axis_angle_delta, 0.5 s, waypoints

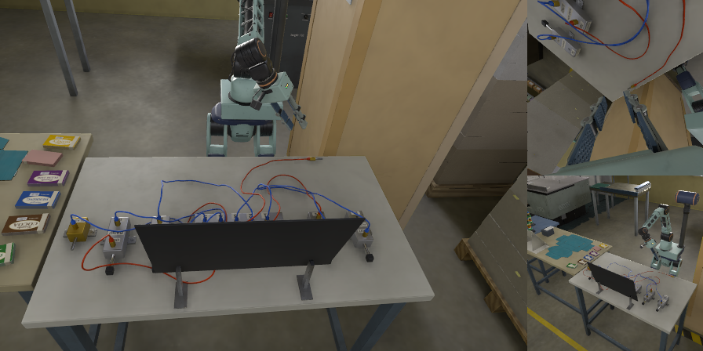R 483 124 1174, -3 57 -82, -52 -71 -47, 40. Base. Camera 1406 -137 1809, -72 14 -68, 11 99 9

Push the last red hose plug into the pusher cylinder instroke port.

position: -5.5 4.6 -2.6; rotation: 0.27 0.69 -0.67 21.3; gripper: 5.7
